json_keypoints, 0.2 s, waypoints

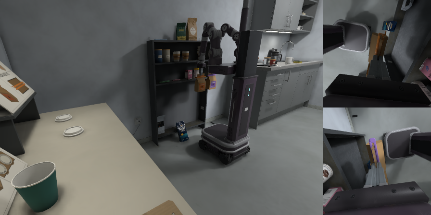R 331 -91 887, 0 0 -100, -100 -1 0, 3. L 330 95 886, 0 0 -100, 100 0 0, 3. Base. Camera -993 1401 1127, 82 -47 -33, -51 -86 -3
{"right": {"points": [331.2, -90.9, 1007.1, 342.7, -90.6, 887.1, 320.1, -90.9, 887.1]}, "left": {"points": [329.8, 95.1, 1005.8, 341.2, 95.4, 885.8, 318.6, 95.4, 885.8]}, "base": [0.0, 0.0, 0.000]}

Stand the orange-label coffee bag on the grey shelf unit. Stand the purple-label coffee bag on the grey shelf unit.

{"right": {"points": [329.7, -91.4, 987.9, 341.1, -91.3, 868.0, 320.7, -91.5, 867.8]}, "left": {"points": [330.4, 95.6, 987.5, 340.1, 95.8, 867.4, 320.0, 95.9, 867.5]}, "base": [0.0, -0.6, -0.001]}
